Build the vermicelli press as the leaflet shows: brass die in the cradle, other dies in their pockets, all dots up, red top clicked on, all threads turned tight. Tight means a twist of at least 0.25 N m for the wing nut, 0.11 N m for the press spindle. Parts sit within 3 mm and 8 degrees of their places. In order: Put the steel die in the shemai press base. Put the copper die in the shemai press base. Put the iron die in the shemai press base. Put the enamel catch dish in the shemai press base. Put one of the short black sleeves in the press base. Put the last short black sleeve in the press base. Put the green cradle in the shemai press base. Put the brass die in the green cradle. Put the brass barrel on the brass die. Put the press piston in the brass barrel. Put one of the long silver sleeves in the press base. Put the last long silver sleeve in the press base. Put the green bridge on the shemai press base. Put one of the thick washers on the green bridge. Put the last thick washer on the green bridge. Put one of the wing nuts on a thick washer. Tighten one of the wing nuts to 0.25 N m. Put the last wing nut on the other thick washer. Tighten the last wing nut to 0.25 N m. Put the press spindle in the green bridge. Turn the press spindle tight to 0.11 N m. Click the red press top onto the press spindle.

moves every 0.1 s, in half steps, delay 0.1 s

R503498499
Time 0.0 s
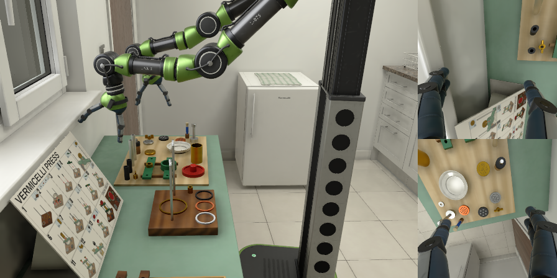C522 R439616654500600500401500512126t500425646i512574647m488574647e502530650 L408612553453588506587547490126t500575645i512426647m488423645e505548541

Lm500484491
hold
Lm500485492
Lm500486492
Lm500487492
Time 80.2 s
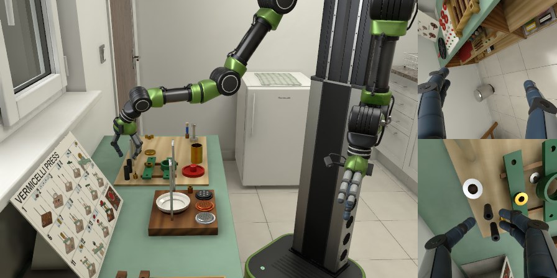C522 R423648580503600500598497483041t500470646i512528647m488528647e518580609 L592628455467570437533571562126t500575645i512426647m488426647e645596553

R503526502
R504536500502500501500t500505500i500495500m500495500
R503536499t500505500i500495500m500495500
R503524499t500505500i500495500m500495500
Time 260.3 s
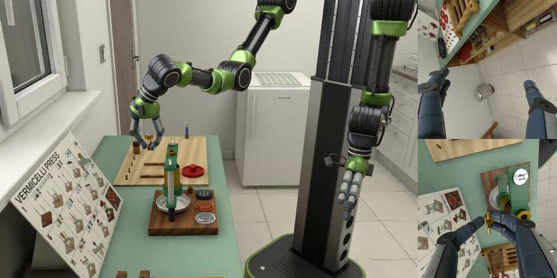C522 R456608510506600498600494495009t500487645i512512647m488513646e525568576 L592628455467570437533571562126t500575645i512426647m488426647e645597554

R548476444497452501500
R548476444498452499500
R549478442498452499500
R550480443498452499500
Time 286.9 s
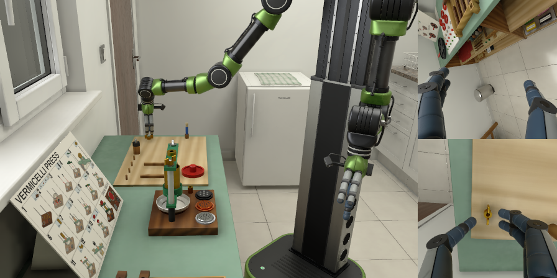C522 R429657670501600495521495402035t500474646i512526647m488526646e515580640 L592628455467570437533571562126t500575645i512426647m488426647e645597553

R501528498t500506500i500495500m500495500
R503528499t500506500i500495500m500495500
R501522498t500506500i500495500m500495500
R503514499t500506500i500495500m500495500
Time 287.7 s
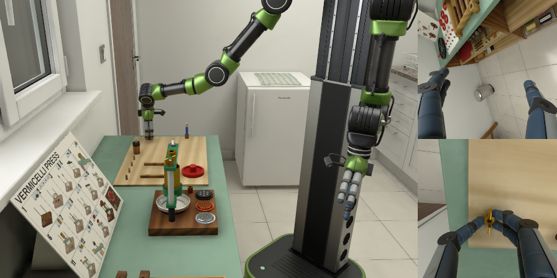C522 R429663670501600495521495402011t500487646i512515647m488515647e512578640 L592628455467570437533571562126t500575645i512426647m488426647e645597553

Rt500505498i500497499m500497499
Rt500508495i500494497m500494497
Rt500511495i500492497m500492497
Rt500509496
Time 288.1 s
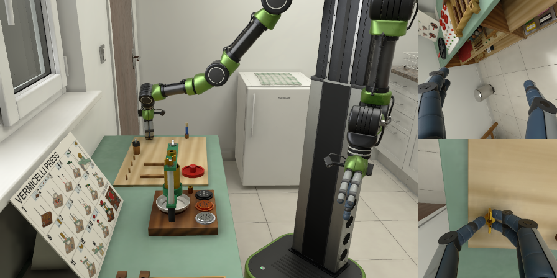C522 R429663670501600495521495402009t500489645i512514647m488514647e512578640 L592628455467570437533571562126t500575645i512426647m488426647e645597553

Rm500492497
Ri500492497
hold
hold
hold
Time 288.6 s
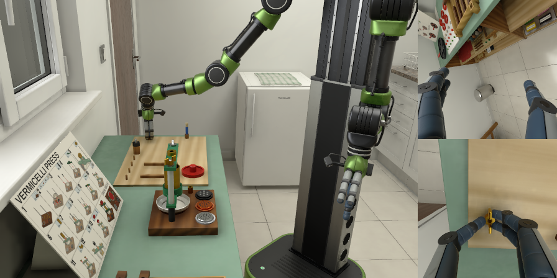C522 R429663670501600495521495402008t500489645i512514646m488514646e513578640 L592628455467570437533571562126t500575645i512426647m488426647e645597553

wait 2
R502494501 L503496499
R502482501e496480500 L503484499e498484499
R502464501e496462500 L503466499e500466500
R503446499e497448501 L503448499e498450499
R503434499e501446498 L503436502e499446497
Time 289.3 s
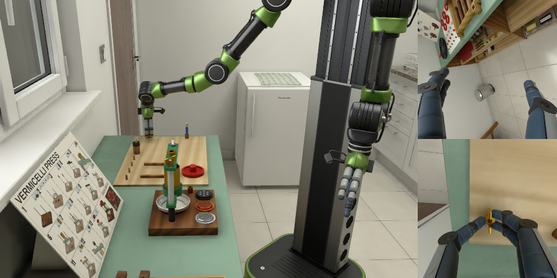C522 R429660670501600495521495402008t500489645i512514646m488514646e512576640 L592624455467570437533571562126t500575645i512426647m488426647e645594553

R504432500e503448499 L503436502e499446497
R503436499e500446500 L503440499e499446497
R503442499e497444501 L503444499e499446497
R503444499e497444501 L503444499e499446497
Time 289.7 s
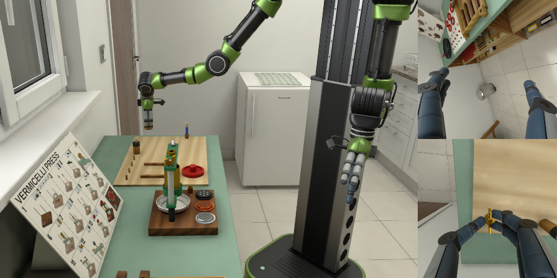C522 R429649670501600495521495402008t500489645i512514646m488514646e513567640 L592614455467570437533571562126t500575645i512426647m488426647e644585553

R503448499e496442500 L503450499e500446500
R504460500e492444502 L503460499e501448503
R503476499
hold
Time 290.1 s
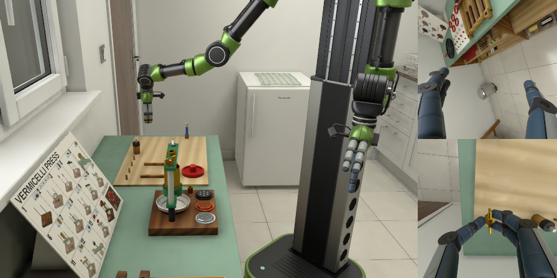C522 R429641670501600495521495402008t500489645i512514646m488514646e513558640 L592606455467570437533571562126t500575645i512426647m488426647e644576553

hold
hold
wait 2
R503496502
hold
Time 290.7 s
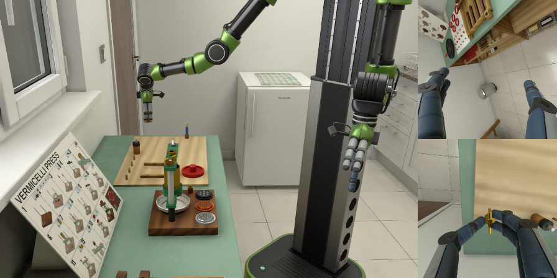C522 R429641670501600495521495402008t500489645i512514646m488514646e512555640 L592605455467570437533571562126t500575645i512426647m488426647e645574553

hold
hold
R506484490500498500500
R510470474500494500500
R519460446500482500500
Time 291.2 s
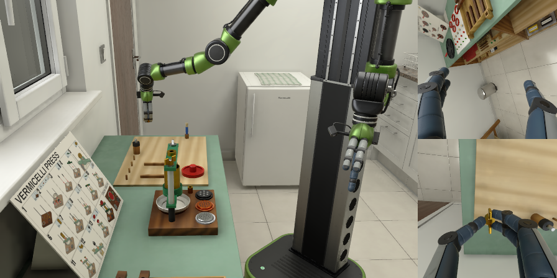C522 R429640670501600495521495402008t500489645i512514646m488514646e513556640 L592605455467570437533571562126t500575645i512426647m488426647e645574553

R528454422500470500500
R536456401500460500500
R538458388500456500500
R539462382500454500500
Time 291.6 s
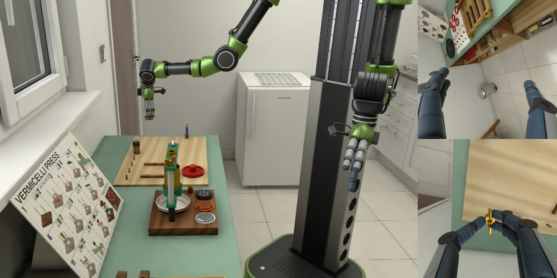C522 R432633659502600496535495407008t500489645i512514646m488514646e523562635 L592605455467570437533571562126t500575645i512426647m488426647e645574553

R540464380500452500500
R540466380500452500500
R540468380497452501500
R540468380497454501500
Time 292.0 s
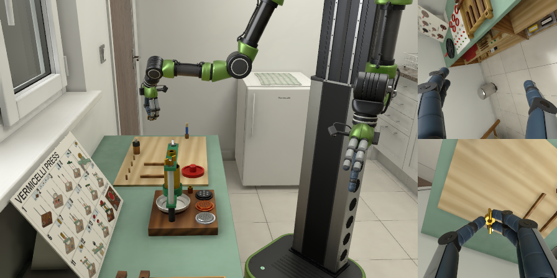C522 R439627638503600497560496420008t500489645i512514646m488514646e534568628 L592605455467570437533571562126t500575645i512426647m488426647e645574553

R540468380497454501500
R540468380500454500500
R540468380500452500500
R540468380500452500500
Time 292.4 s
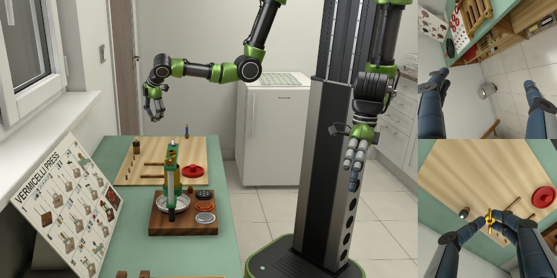C522 R445622618503600498579496439008t500489645i512514646m488514646e542570624 L592605455467570437533571562126t500575645i512426647m488426647e645574553

R540466380498454499500
R540468380497454501500
R540468380497454501500
R540468380497454501500
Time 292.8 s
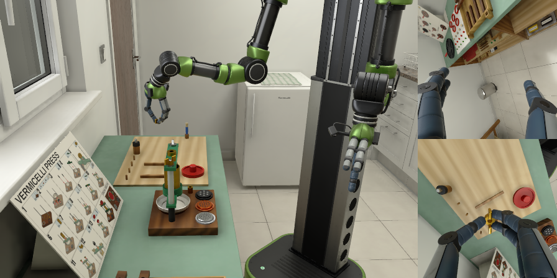C522 R451617597503600499593496463008t500489645i512514646m488514646e546571621 L592606455467570437533571562126t500575645i512426647m488426647e645574553

R538468379498454499500
R538466379498452499500
R538468379498452499500
R540468380497452501500
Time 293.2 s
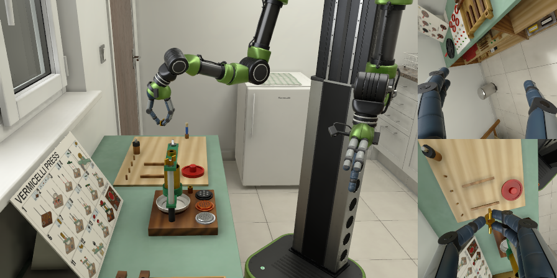C522 R458612576503600499599497490008t500489645i512514646m488514646e547571617 L592606455467570437533571562126t500575645i512426647m488426647e645574553

R539468382497454501500
R539468382497454501500
R539468382498454499500
R540470380498454499500
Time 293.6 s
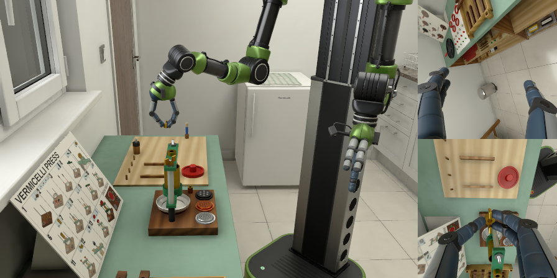C522 R464606556503600500598497518008t500489645i512514646m488514646e545570611 L592606455467570437533571562126t500575645i512426647m488426647e645574553

R540472380498454499500
R537478385497456501500
R535486393497458501500t500507498i500492497m500491497
R527500419497470501500
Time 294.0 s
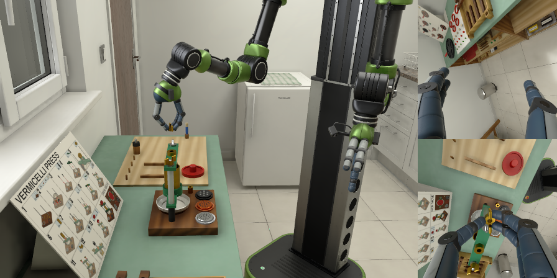C522 R470602535503600501590497544008t500489645i512514646m488514646e542567603 L592606455467570437533571562126t500575645i512426647m488426647e645574553

R520510445500482500500
R511510472
Rt500509496m500493497
hold
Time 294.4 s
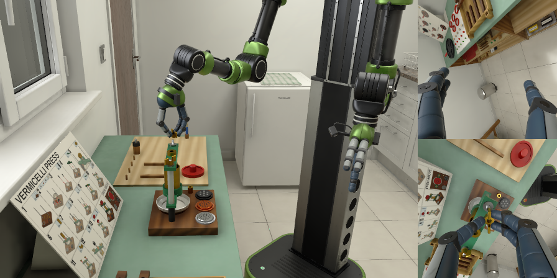C522 R474603523503600501583497556008t500488646i512513646m488513646e541564597 L592606455467570437533571562126t500575645i512426647m488426647e645574553

R501498503497500501500
hold
hold
hold
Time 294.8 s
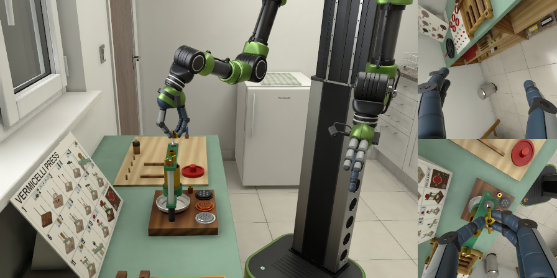C522 R474603523503600500583497556008t500488645i512513646m488513646e541565598 L592606455467570437533571562126t500575645i512426647m488426647e645574553

hold
hold
R502500505
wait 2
R501498503
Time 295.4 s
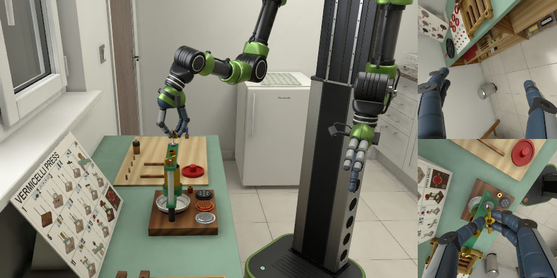C522 R474603523503600500583498556008t500488645i512513646m488513646e541565598 L592606455467570437533571562126t500575645i512426647m488426647e645574553

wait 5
R498502508
R494504515499500497500
R492506518
R490506517
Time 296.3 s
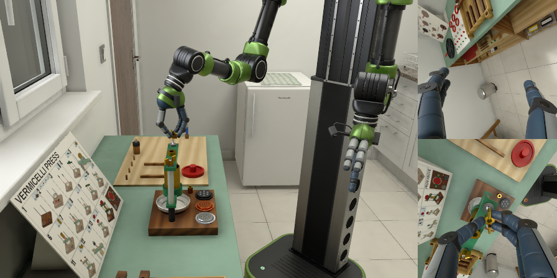C522 R473604524503600500583497556008t500488645i512513646m488513646e541565598 L592606455467570437533571562126t500575645i512426647m488426647e645574553

R496510511
R498512508
R501512503
R501512503
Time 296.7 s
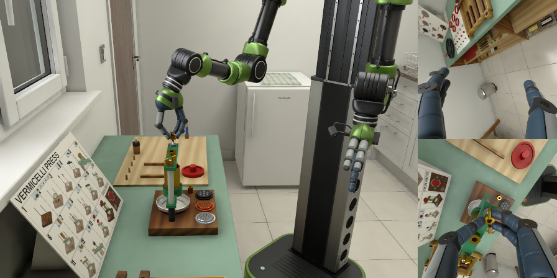C522 R472606526504600500583497556008t500488645i512513646m488513646e541565599 L592606455467570437533571562126t500575645i512426647m488426647e645574553

hold
hold
hold
hold
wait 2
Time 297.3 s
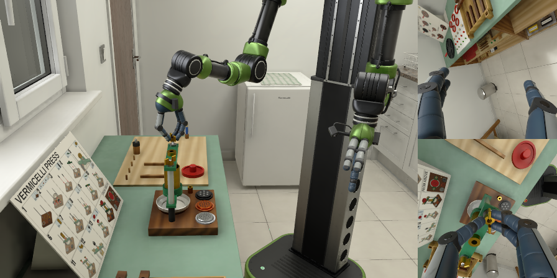C522 R472607526504600500583497556008t500488645i512513646m488513646e541565600 L592606455467570437533571562126t500575645i512426647m488426647e645574553

hold
R502502501
R502506501499500502500
R502508501498500503500
R501508503498504503500
R501504503499528502500
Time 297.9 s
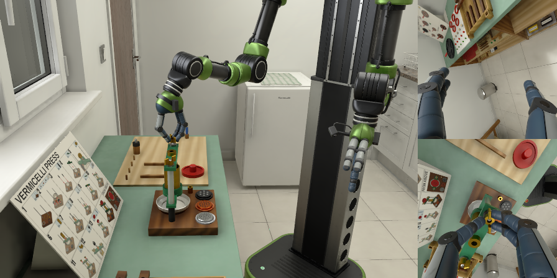C522 R472608526503600499583498556008t500488645i512513646m488513646e542566600 L592606455467570437533571562126t500575645i512426647m488426647e645574553

R502502504499556502500
R502500505499578502500
R502500505499586502500t500507498i500496499
R502500505500590500500t500508497
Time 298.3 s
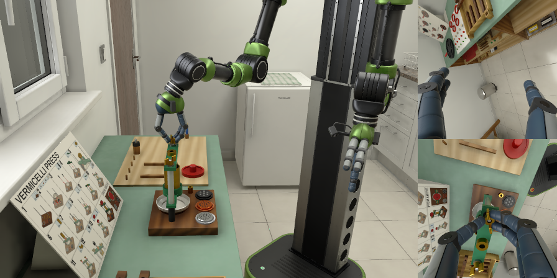C522 R472609526502600498596499527008t500488645i512512646m488513646e542565599 L592606455467570437533571562126t500575645i512426647m488426647e645574553

R502500504500584500500t500506498i500498500m500494498
R501498503500560500500t500508497i500498499
Ri500497499m500492497
R500500500502512501500t500509497
